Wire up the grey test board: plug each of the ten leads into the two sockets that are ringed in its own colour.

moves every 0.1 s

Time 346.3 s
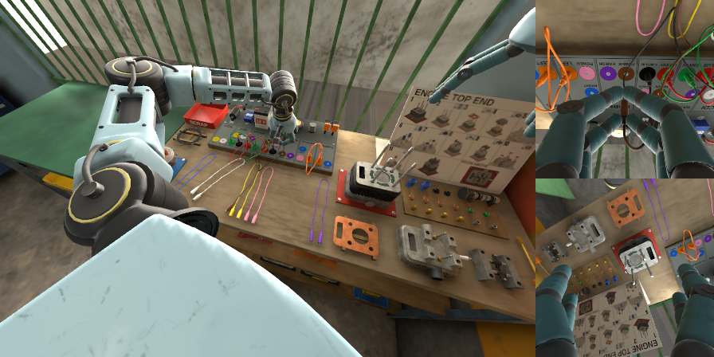C554 R585541318500600500426500567112t519434631i519566631m481566631r481434631e567514248 L511611377509595529404500529000t519505631i519492630m481490631r481509631e433546339 E543554

hold
hold
hold
L499500498
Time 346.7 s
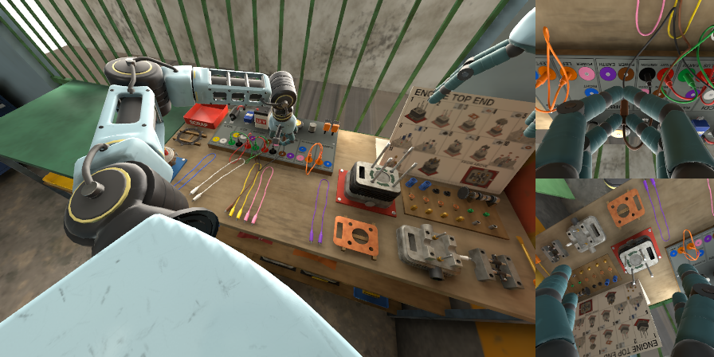C554 R585541318500600500426500567112t519434631i519566631m481566631r481434631e567514248 L511611377509595529404500529000t519505631i519492630m481490631r481509631e433546339 E543554

hold
hold
hold
hold
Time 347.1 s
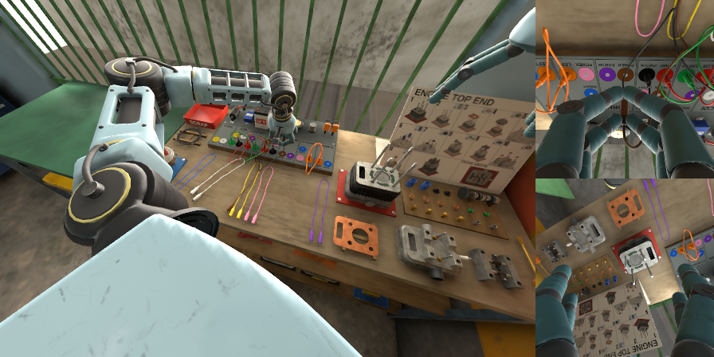C554 R585541318500600500426500567112t519434631i519566631m481566631r481434631e567514248 L511612377509595529404500529000t519505631i519492630m481490631r481509631e433546339 E543554

hold
hold
L496510497
L492521496501500499500
